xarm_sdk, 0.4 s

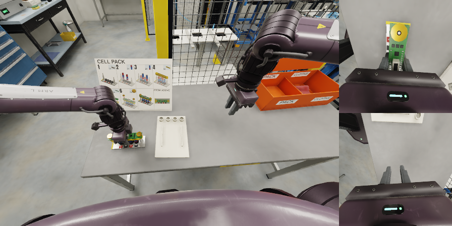R 424 -283 233, 0 0 -100, 100 3 0, 25. L 426 176 48, 0 0 -100, 100 -3 0, 31. Base. Head -6 53. Camera 130 -8 629, 60 -6 -80, -10 -100 0
right.set_servo_cartesian([424.1, -282.7, 232.5, 179.8, 0.1, 91.6])
right.set_gripper_position(193)
left.set_servo_cartesian([426.1, 176.1, 48.3, -179.9, -0.1, 88.5])
left.set_gripper_position(243)
base.move(0.0, 0.0, 0.0)
head.move(-5.6, 52.7)

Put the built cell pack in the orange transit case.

right.set_servo_cartesian([424.0, -282.4, 232.7, 179.8, 0.1, 91.6])
left.set_servo_cartesian([425.8, 176.0, 60.0, -180.1, -0.1, 88.5])
left.set_gripper_position(0)
base.move(0.0, -0.1, 0.0)
